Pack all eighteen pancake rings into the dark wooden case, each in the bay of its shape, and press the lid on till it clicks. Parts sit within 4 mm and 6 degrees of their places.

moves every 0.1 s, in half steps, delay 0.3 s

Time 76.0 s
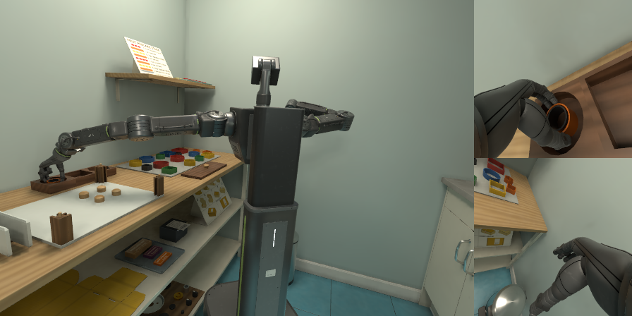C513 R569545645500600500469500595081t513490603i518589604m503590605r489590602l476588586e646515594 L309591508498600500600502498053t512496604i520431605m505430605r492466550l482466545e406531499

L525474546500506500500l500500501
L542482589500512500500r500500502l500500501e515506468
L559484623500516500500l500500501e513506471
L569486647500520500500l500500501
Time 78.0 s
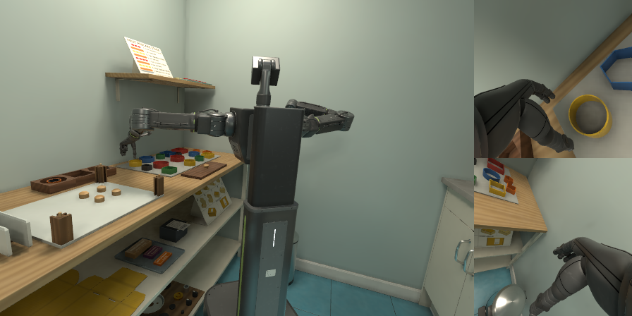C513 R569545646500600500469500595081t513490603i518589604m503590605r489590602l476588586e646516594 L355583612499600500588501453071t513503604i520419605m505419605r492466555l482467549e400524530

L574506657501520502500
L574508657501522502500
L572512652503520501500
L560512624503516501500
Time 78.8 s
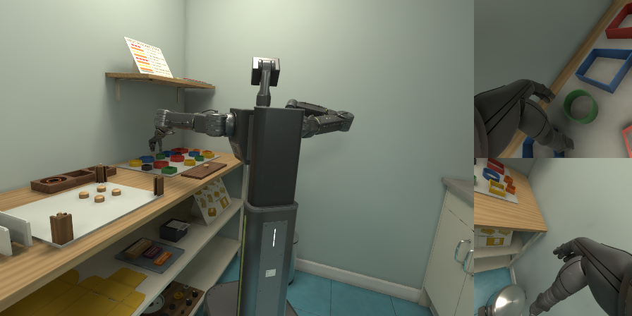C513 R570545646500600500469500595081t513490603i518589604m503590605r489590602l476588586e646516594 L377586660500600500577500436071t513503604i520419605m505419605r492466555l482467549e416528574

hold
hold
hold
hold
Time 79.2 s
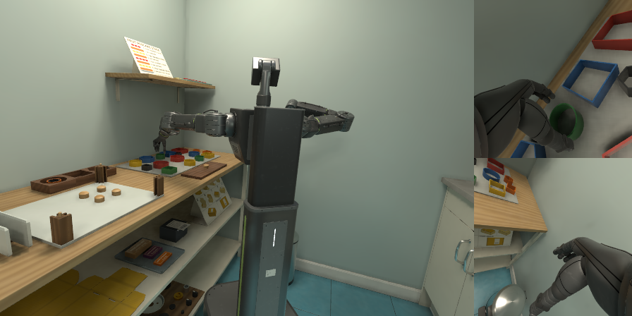C513 R570545645500600500469500595081t513490603i518589604m503590605r489590602l476588586e646516594 L379587664499600501575501434071t513503604i520419605m505419605r492466555l482467549e418530576

hold
L497498495
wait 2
L501498497
hold
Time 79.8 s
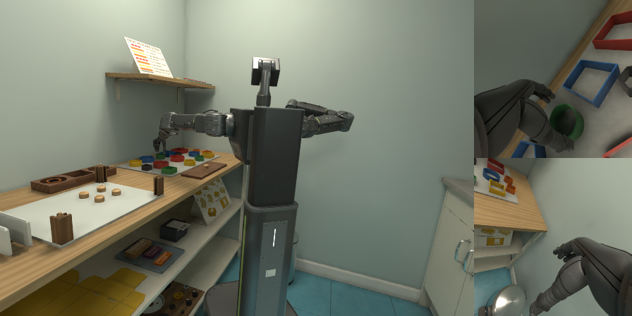C513 R570545646500600500469500595081t513490603i518589604m503590605r489590602l476588586e646516594 L378587664499600501575501434071t513503604i520419605m505419605r492466555l482467549e418530576

hold
L503508496
L503520496
L504528498
L501526497
L501516497
hold
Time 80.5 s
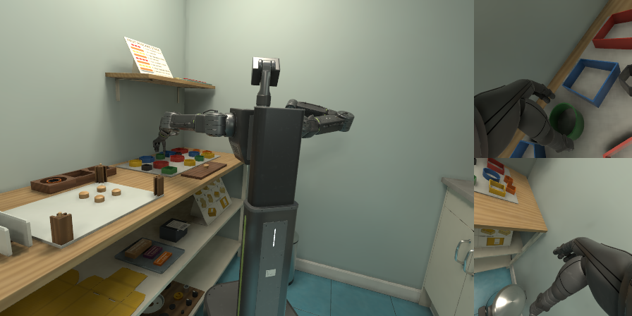C513 R570545646500600500469500595081t513490603i518589604m503590605r489590602l476588586e646516594 L378590664499600501575501434071t513503604i520419605m505419605r492466555l482467549e418531577

hold
hold
hold
hold
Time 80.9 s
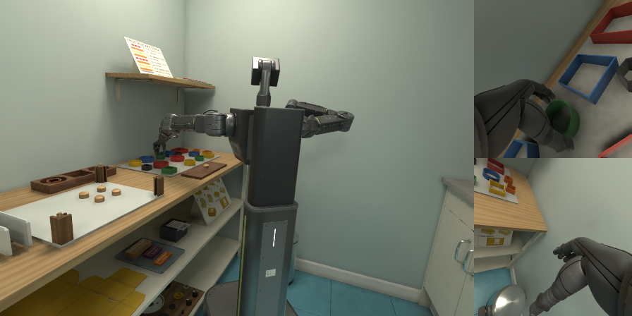C513 R570545646500600500469500595081t513490603i518589604m503590605r489590602l476588586e646516594 L378592664499600501575501434071t513503604i520419605m505419605r492466555l482467549e419532577

Lt500494500i500505500m500505500l501501501
hold
Lt500494500i500505500m500505500
Lt500494500i500505500m500505500
Lt500494500i500505500m500505500
Lt500494500i500505500m500505500
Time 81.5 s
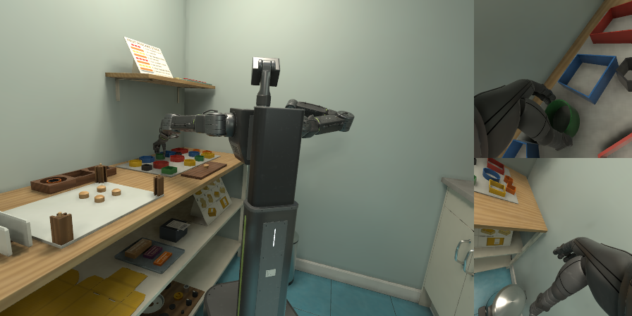C513 R570545646500600500469500595081t513490603i518589604m503590605r489590602l476588586e646516594 L378592664499600501575501434060t513497604i520424605m505424605r492466555l482468550e419532577

Lt500498500i500501500m500501500
Lt500493500i500503500m500503499r500500499l500500499
Lt500487500i499505500m500505499r500500497l500500498
Lt501484499i499507500m500507499
L501492497l501500498
L501478497i500508500m500508499r500500498l501499498
L501460497r500500498e497474499
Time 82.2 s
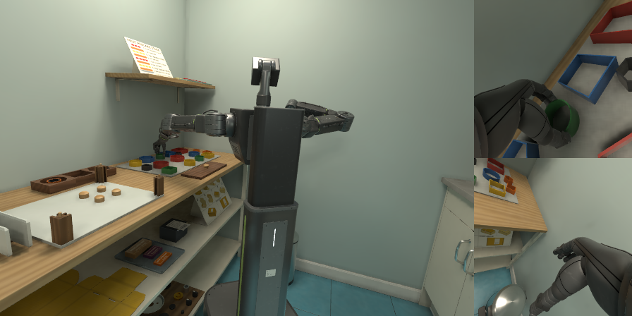C513 R570545646500600500469500595081t513490603i518589604m503590605r489590602l476588586e646516594 L378592664499600501575501434054t513494604i520427605m505426605r492466553l482467549e419532577

L501444497r500500498l500500498
L495442485500498500500
L487454466500496500500i499508500r500500498l500500498
L471468429500492500500
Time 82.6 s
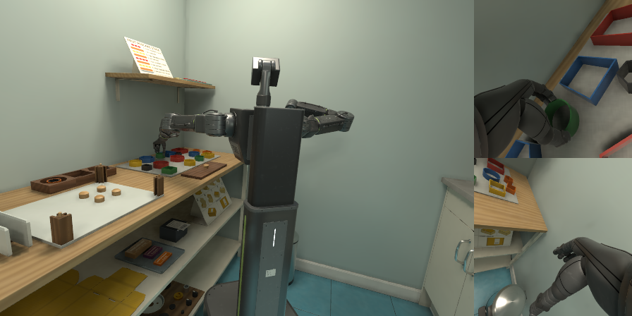C513 R569545646500600500469500595081t513490603i518589604m503590605r489590602l476588586e646516594 L378588664499600501575501434054t513493604i520427605m505426605r492466551l483467547e418529576

L452480390500486500500
L438484359500482500500t500485499r500499498l500499499
L431486340499480498500
L429488336499480498500
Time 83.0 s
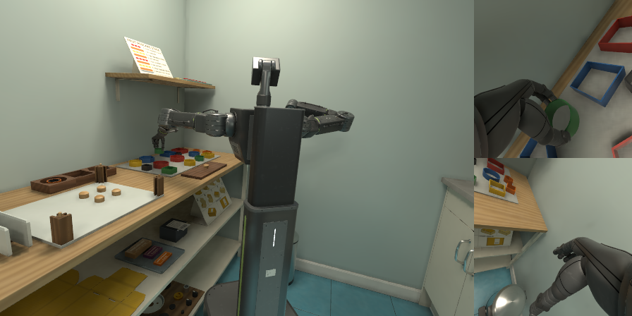C513 R570545646500600500469500595081t513490603i518589604m503590605r489590602l476588586e646516594 L376581658499600501577502436054t513493604i520427605m505426605r492466549l482467545e411524567

L429490336499478498500e465494363
L429492336499478498500t501485499r500499499l500499499
L429494336499478498500
L429494336499480498500
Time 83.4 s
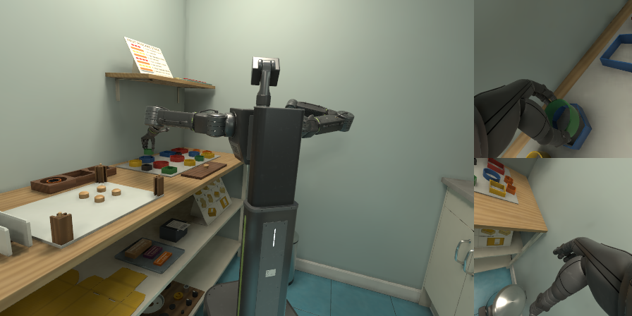C513 R569545645500600500469500595081t513490603i518589604m503590605r489590602l476588586e646516594 L365579633498600501584502445054t513494604i520427605m505426605r492466548l482466544e402523543

L429496336499480498500
L429496336499480498500
L429498336498478501500
L429500336498478501500
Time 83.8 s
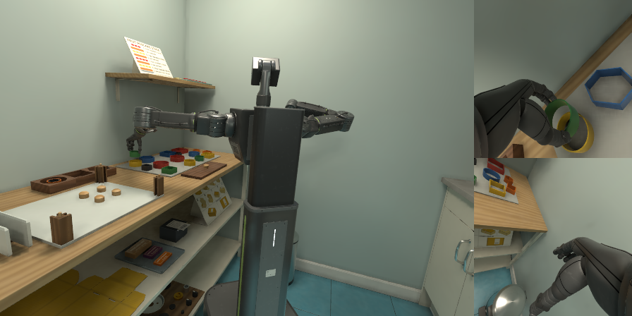C513 R569545645500600500469500595081t513490603i518589604m503590605r489590602l476588586e646516594 L352578603499600501590501457054t513494604i520427605m505426605r492465547l482465543e400524521

L429500336498478501500
L430502338500478500500
L430502338500480500500e525520434
L430504338500480500500
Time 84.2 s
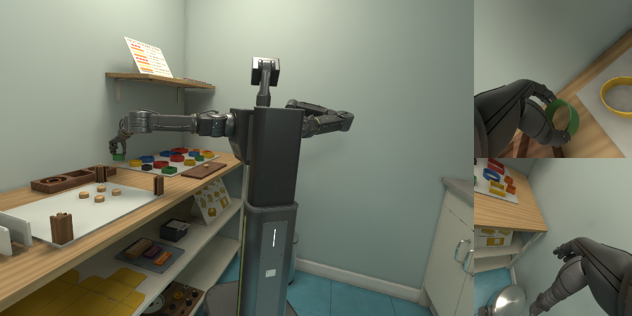C513 R569545645500600500469500595081t513490603i518589604m503590605r489590602l476588586e646516594 L341578579499600501594501467054t513494604i520427605m505426605r492465547l482465543e404527504

L430504338498480501500
L431506340498478501500
L431506340498478501500
L431510340498478501500
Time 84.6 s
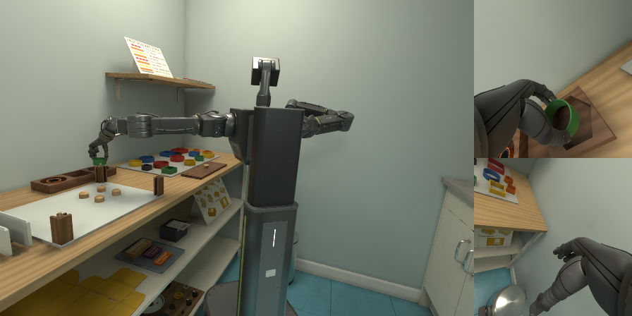C513 R569545645500600500469500595081t513490603i518589604m503590605r489590602l476588586e646516594 L328579549499600501598501479054t513494604i520427605m505426605r492465547l482465543e408530494

L430512338498480501500
L439514356499482503500
L454514389499484503500
L470508430
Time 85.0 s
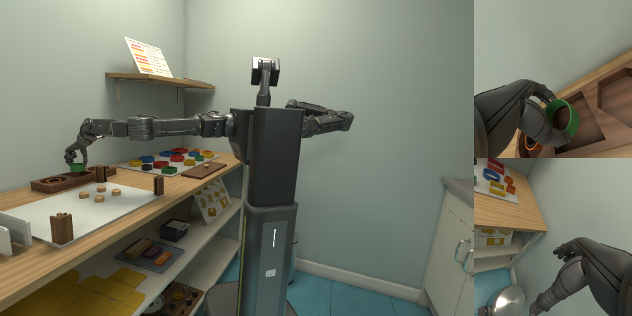C513 R569545645500600500469500595081t513490603i518589604m503590605r489590602l476588586e646516594 L317581523500600500600500491054t513494604i520427605m505426605r492465547l482465543e409530492

L485502465
hold
hold
hold
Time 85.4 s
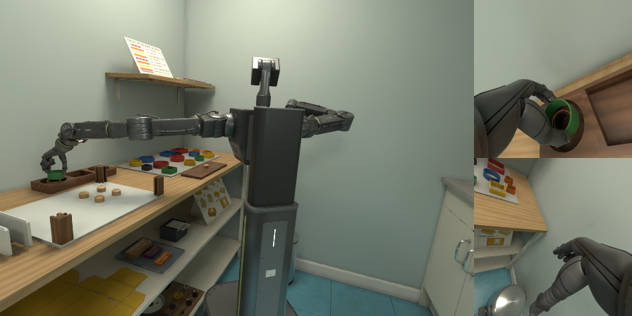C513 R569545645500600500469500595081t513490603i518589604m503590605r489590602l476588586e646516594 L311583509499600500600501498054t513494604i520427605m505426605r492465547l482465543e407530495

L502498499
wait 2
L505500502
L505504502
L504508500
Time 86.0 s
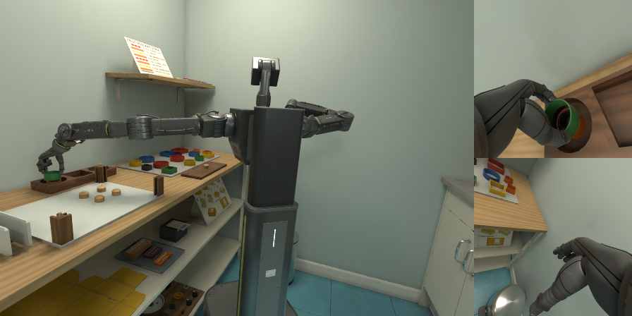C513 R569545645500600500469500595081t513490603i518589604m503590605r489590602l476588586e646516594 L310583508499600500600501498054t513494604i520427605m505426605r492465547l482465543e407530496

L504510498
L502512499
L502512499
L502512499
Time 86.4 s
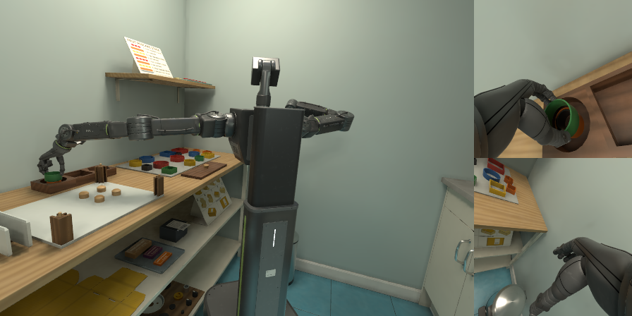C513 R569545645500600500469500595081t513490603i518589604m503590605r489590602l476588586e646516594 L310584508499600500600501498054t513494604i520427605m505426605r492465547l482465543e407531495

L504512498
L504512498
L503512501
L503512501e500508504
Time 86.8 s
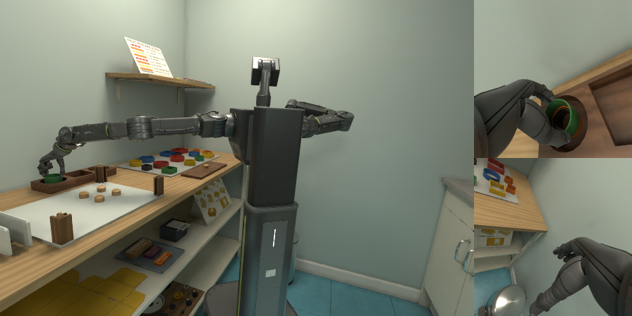C513 R569545645500600500469500595081t513490603i518589604m503590605r489590602l476588586e646516594 L310587508499600500600501498054t513494604i520427605m505426605r492465547l482465543e407531496

L502512499e500508504
L502512499e498506505
L499512498e496504511
L497510499
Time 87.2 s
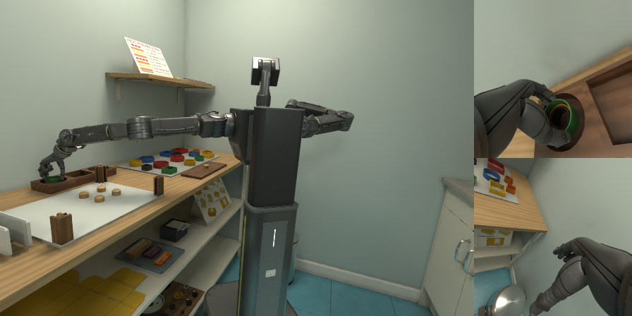C513 R569545645500600500469500595081t513490603i518589604m503590605r489590602l476588586e646516594 L310590508499600500600501498054t513494604i520427605m505426605r492465547l482465543e407532496

hold
hold
Lt502485499i498508500m500507500r499499500
hold
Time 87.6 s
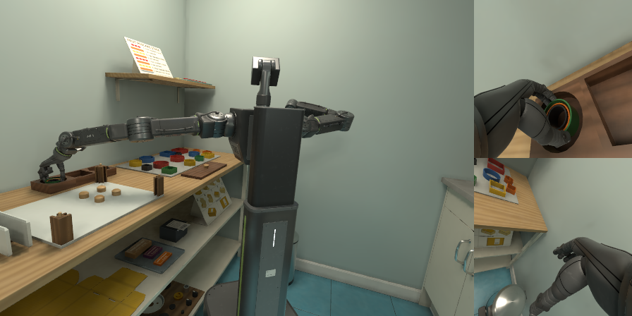C513 R569545645500600500469500595081t513490603i518589604m503590605r489590602l476588586e646516594 L310592508499600500600501498054t513494604i520427605m505426605r492465547l482465543e406532498

hold
L502498499
Lt499507500i501500500m501500500l501500500
Lt498509500i501500500m501500500
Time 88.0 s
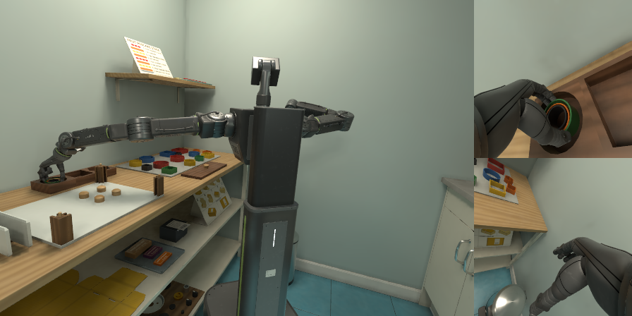C513 R569545645500600500469500595081t513490603i518589604m503590605r489590602l476588586e646516594 L310592508499600500600501498054t514494604i519427605m505427605r491464547l482465543e406532498

Lt498510499i499500500m500499500
Lt498509499i499500500m499500500
Lt500503499
Lt500501500
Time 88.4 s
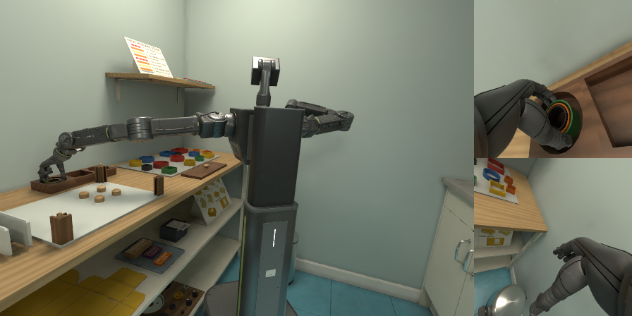C513 R569545645500600500469500595081t513490603i518589604m503590605r489590602l476588586e646516594 L310592508499600500600501498061t512501604i520427605m506427606r491464547l482465543e406532499

Lt501499500
hold
Lt501498500
Lt500500499
Lt500501500
Lt500501500
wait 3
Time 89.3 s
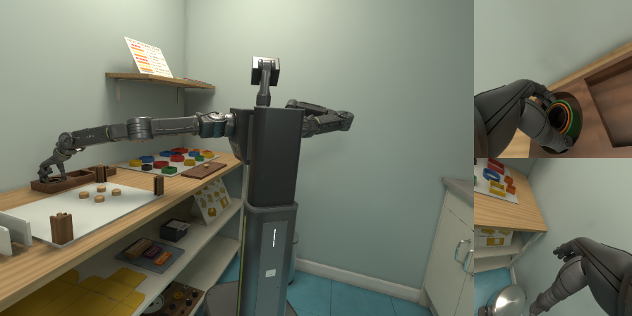C513 R569545645500600500469500595081t513490603i518589604m503590605r489590602l476588586e646516594 L310592508499600500600501498061t513501604i519427605m505427605r491464547l482465543e406532499

hold
hold
L504498500
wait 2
Lt500501500
Lt500502500
Lt500503499
L502496499t499500500i501494500m501494500r500502506l500502505
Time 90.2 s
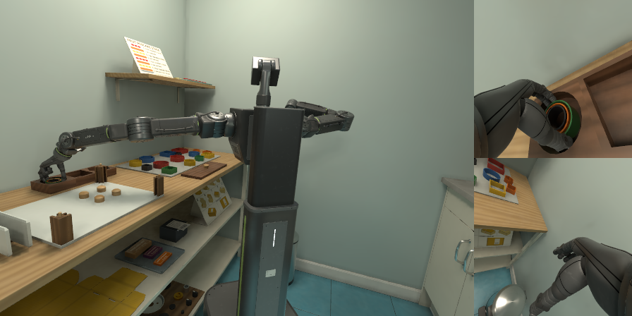C513 R569545645500600500469500595081t513490603i518589604m503590605r489590602l476588586e646516594 L310592508499600500600501498061t513500604i519427605m505427605r491464547l482465543e406532498

L502484499t500506500i501488500m501489500
L502470499t500509499i501490500m501487499
L504460498t500510498m500487499
L505460502t500511497i500491498m500490499r500500502l500500501
L513466521t500506499i500494499m500498500l500500501
L525474546t500500501i500497499l500500501
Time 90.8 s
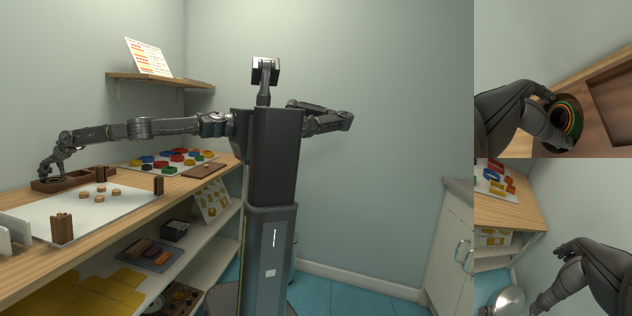C513 R569545645500600500469500595081t513490603i518589604m503590605r489590602l476588586e646516594 L310588508499600500600501498076t513505605i520418606m506415605r491466553l482467548e407532497

L543480586t500497501m500502500r500500501l501500501
L561482622i500501500
L572484645m500501500l501500501
L578488656
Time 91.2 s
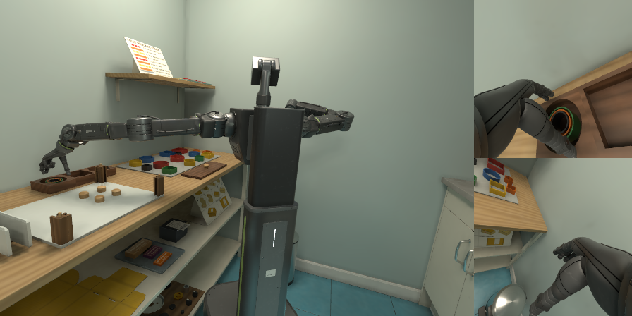C513 R569545645500600500469500595081t513490603i518589604m503590605r489590602l476588586e646516594 L313584515499600500600501498080t513509604i520413605m506412605r491466555l482467549e408531493

L580492659
L578496660
L578498660
L580502659
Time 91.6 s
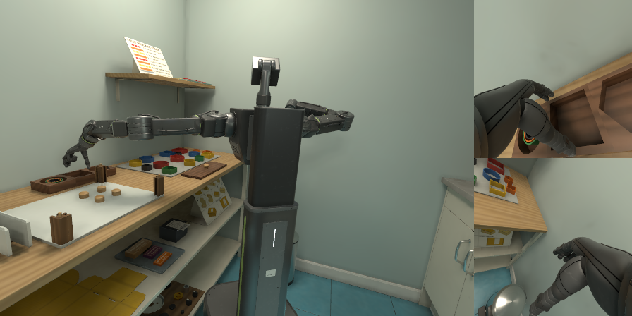C513 R569545645500600500469500595081t513490603i518589604m503590605r489590602l476588586e646516594 L324582539498600499600502498080t512508604i520413605m505413605r491466555l482467550e408529493

L580504659
L580506659
L579508657
L578508656
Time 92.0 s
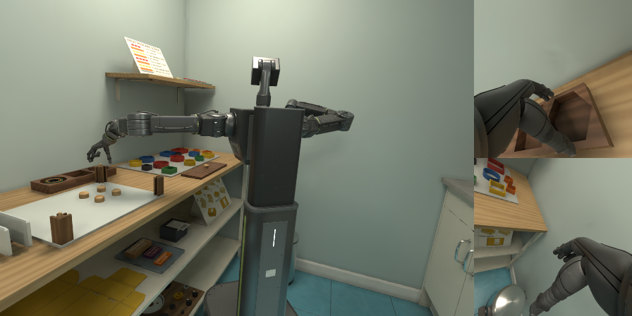C513 R569545646500600500469500595081t513490603i518589604m503590605r489590602l476588586e646516594 L338582569498600500600502498080t512508604i520413605m505413605r491466555l482467550e404527503

Re500502500 L578512656e487484627
L575514650502500499500
L562514623
L544514588
